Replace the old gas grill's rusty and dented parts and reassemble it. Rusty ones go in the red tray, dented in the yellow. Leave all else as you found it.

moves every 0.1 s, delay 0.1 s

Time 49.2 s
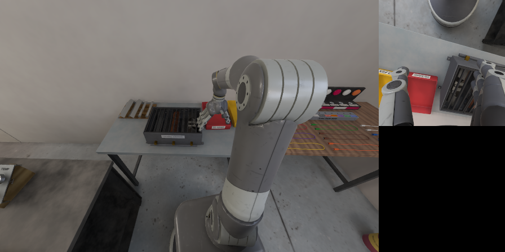C546 R538635388500600500402500483152t500408676i530590678m500590678r470590678e536528297

hold
B501500503
B504500509
B509500518
B513500528
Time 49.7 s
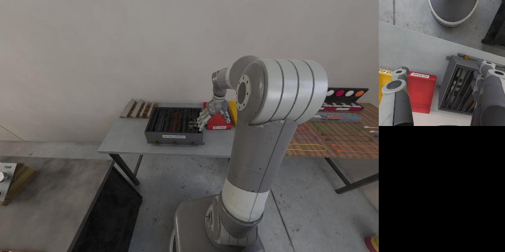C546 R538635388500600500402500483152t500408676i530590678m500590678r470590678e536528297

R499500501 B517501537
R499500500 B520501545
B524501551
R499500500 B527501557
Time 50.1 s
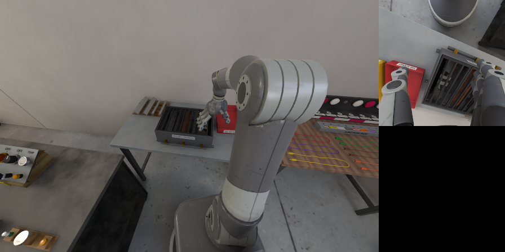C546 R538635388500600500402500483152t500408676i530590678m500590678r470590678e537528296

B530502564
R499500500 B532502570
B533502573
B535503576
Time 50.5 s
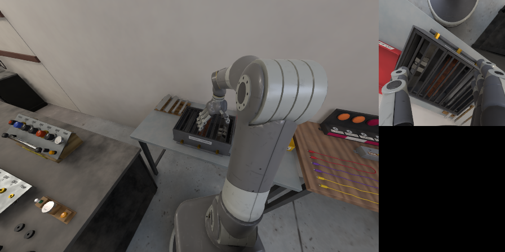C546 R538635388500600500402500483152t500408676i530590678m500590678r470590678e537528295

B536503579
B537503578
R499500500 B537503578
B536503578
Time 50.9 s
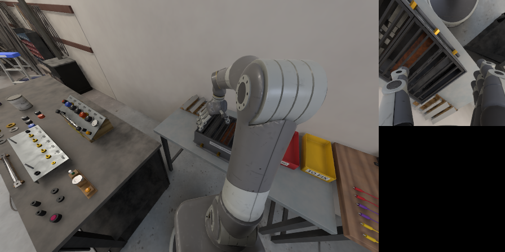C546 R538635388500600500402500483152t500408676i530590678m500590678r470590678e536528297

B535503575
B534503571
B531502567
R501500500 B528502561
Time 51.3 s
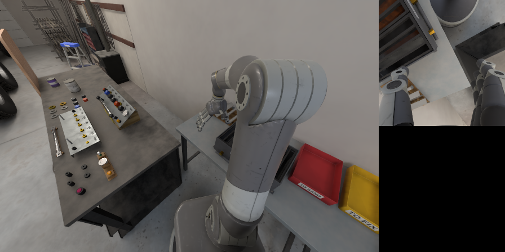C546 R538635388500600500402500483152t500408676i530590678m500590678r470590678e537528295

B526502557
B524502550
B520501542
B516501533
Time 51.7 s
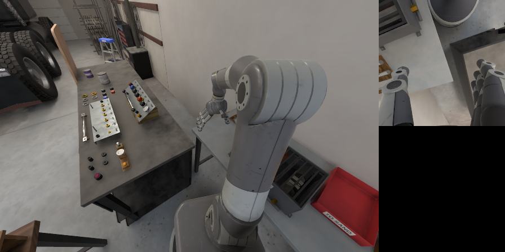C546 R538635388500600500402500483152t500408676i530590678m500590678r470590678e537528296

R501499499 B512501526
B508501519
R501500500 B503501509
R502500499 B501501501
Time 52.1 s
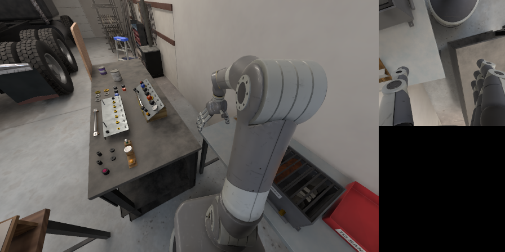C546 R538635388500600500402500483152t500408676i530590678m500590678r470590678e536528297

B501501493
B503501484
B505501475
R501500500 B506501466
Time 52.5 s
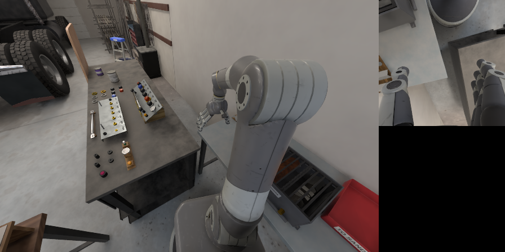C546 R538635388500600500402500483152t500408676i530590678m500590678r470590678e536528297

B507501458
B508500452
B510500446
R501500500 B511500439
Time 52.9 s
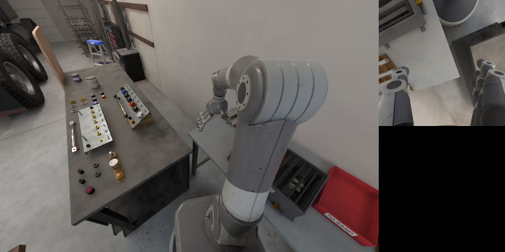C546 R539635388500600500402500483152t500408676i530590678m500590678r470590678e535528297

B512500433
B513500427
B514500423
B514500419
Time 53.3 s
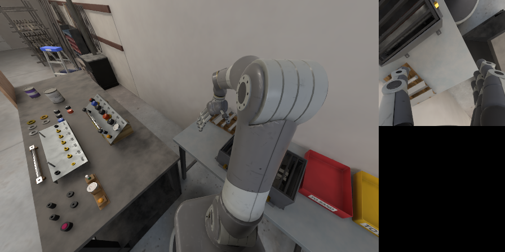C546 R539635388500600500402500483152t500408676i530590678m500590678r470590678e535528296

B515500416
R501500500 B515499414
B515499412
B515499413
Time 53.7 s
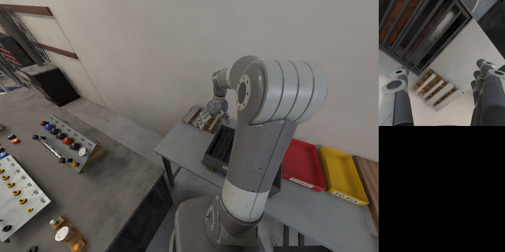C546 R539635388500600500402500483152t500408676i530590678m500590678r470590678e535528296

B516499414
B516499416
B515499418
B514499421
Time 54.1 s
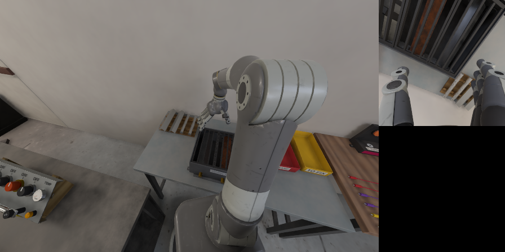C546 R539635388500600500402500483152t500408676i530590678m500590678r470590678e535528296

B513499425
B512499430
B512499436
B511500443
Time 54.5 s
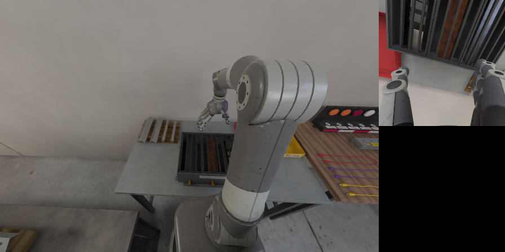C546 R539635388500600500402500483152t500408676i530590678m500590678r470590678e536528297

R499500500 B509500450
B508500457
B507500465
R499500500 B505500472
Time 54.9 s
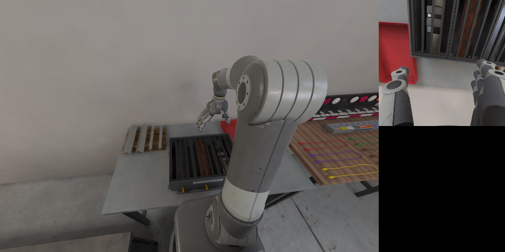C546 R539635388500600500402500483152t500408676i530590678m500590678r470590678e535528297

B503500481
B502500490
R499499500
hold
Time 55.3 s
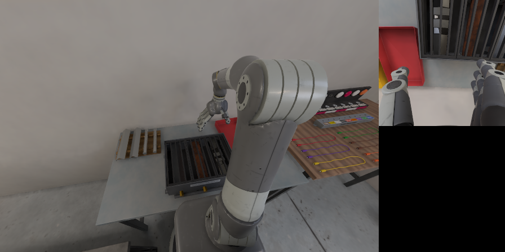C546 R539635388500600500402500483152t500408676i530590678m500590678r470590678e536528297

hold
hold
B500500500
R500496500e500496500
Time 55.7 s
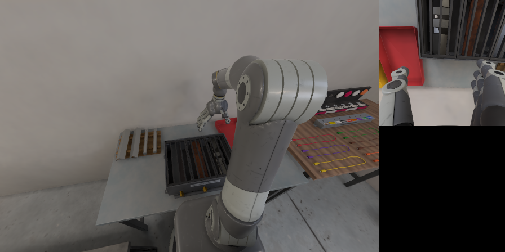C546 R538635388500600500402500483152t500408676i530590678m500590678r470590678e536528297

R500490500e500490500
R500485500e500485500
R500487500e500487500
Re500493500
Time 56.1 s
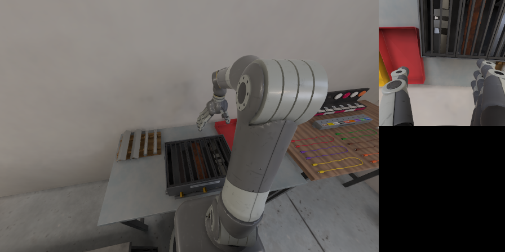C546 R538635388500600500402500483152t500408676i530590678m500590678r470590678e536528297

hold
hold
hold
hold
R497496494
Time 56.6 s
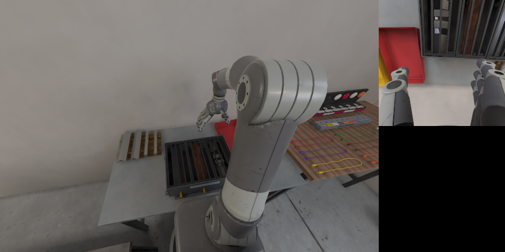C546 R538635388500600500402500483152t500408676i530590678m500590678r470590678e536528297

R493492486t500504500i500496500m500496500r500496500
R486493475500500501500t500512500i500488500m500488500r500488500
R481496467
R478500461499500501500t500510499i500490499m500490499r500490499
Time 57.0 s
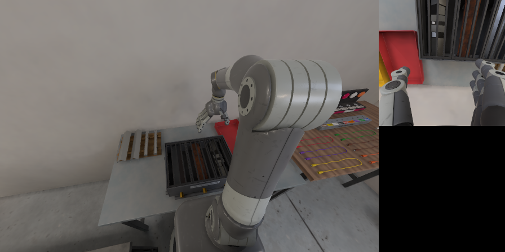C546 R535633382499600500402499483148t500413677i530584679m500584679r470585679e535526291

R477503457t500508499i500490499m500490499r500490499
R477507457499500501500t500507500i500489500m500489500r500489500
R477511458499500502500t500506500i500488500m500488500r500488500
R478519461t500507500i500487500m500487500r500487500
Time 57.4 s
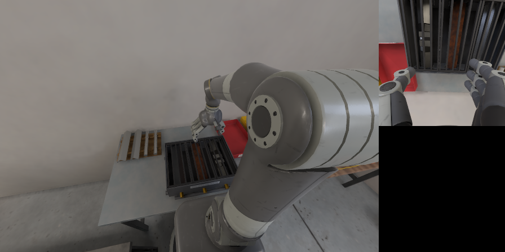C546 R525634364498600500402498482123t500424676i530570678m500570678r470570678e533523275

R480526465t500507499i500488500m500488500r500488500
R485530474499500501500t500508499i500488500m500488500r500488500
R492531484t500509499i500488500m500488500r500488500
R496526493t500510500i500488500m500488500r500488500
